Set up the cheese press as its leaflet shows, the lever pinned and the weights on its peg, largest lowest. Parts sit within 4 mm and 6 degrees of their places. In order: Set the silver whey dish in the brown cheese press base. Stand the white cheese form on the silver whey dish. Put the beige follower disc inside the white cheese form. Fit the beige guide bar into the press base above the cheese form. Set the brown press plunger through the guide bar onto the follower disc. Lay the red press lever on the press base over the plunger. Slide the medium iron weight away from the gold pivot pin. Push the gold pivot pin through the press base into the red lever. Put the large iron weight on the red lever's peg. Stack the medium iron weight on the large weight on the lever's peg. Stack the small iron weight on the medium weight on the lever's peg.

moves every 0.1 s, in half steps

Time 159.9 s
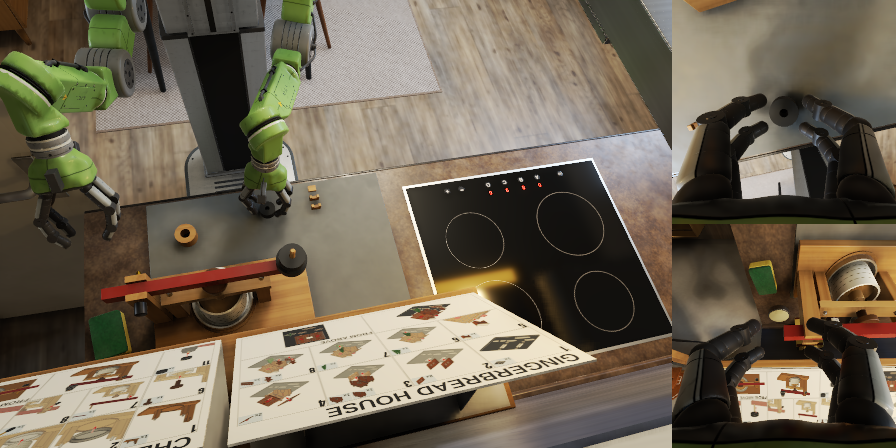C566 R412693326513581443597500523050t518467647i518533647m482533647r482467646e403697416 L484753369498598480400500508039t519527647i518473647m482473647r482527647e497709456

L500522504
L500514504
hold
L500502502
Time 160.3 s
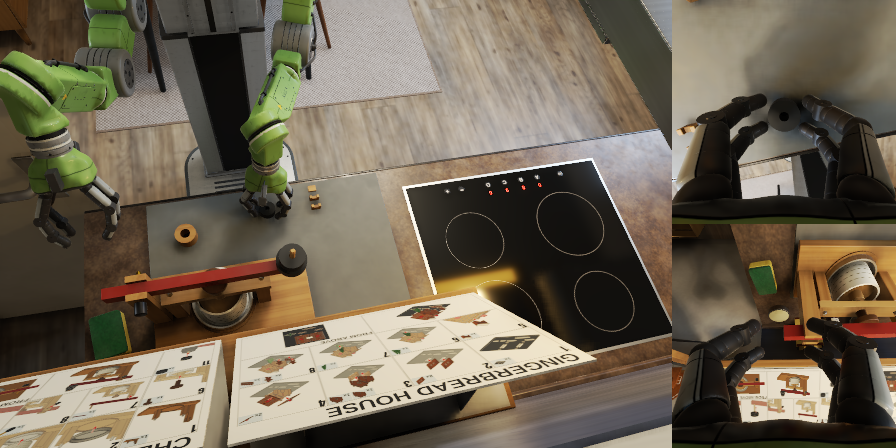C566 R412693326513581443597500523050t518467647i518533647m482533647r482467646e403697416 L484756369498598479400500507039t519527647i518473647m482473647r482527647e497711456

Lt500497500i500503500m500503500r500497500
Lt500491500i500509500m500508500r500492500
Lt500496500i500503500m500503500r500497500
Lt500492498i500511497m500512497r500488497
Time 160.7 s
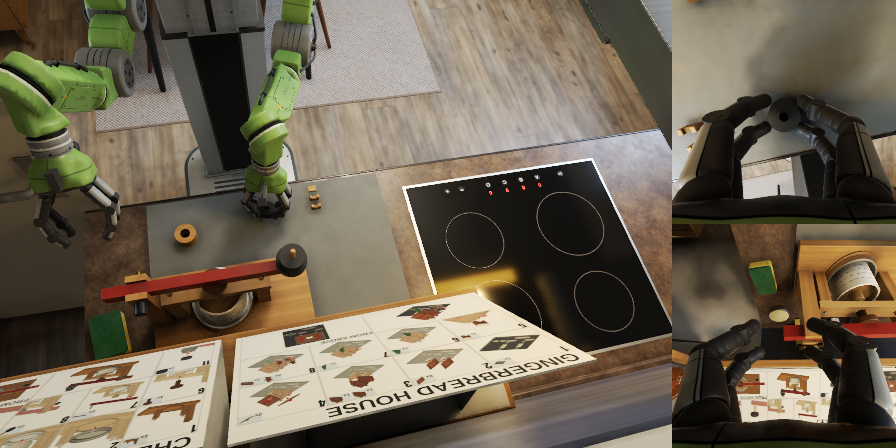C566 R412693326513581443597500523050t518467647i518533647m482533647r482467646e403697416 L484756369498598479400500507027t519521647i518478647m482477647r482523647e497711456

Lt500484494i500523491m500524491r500476491
Lt500476489i500533484m500534484r500466484
Lt500479490i500529485m500528486r500471485
Lt499487495i500520491m500519492r500479491
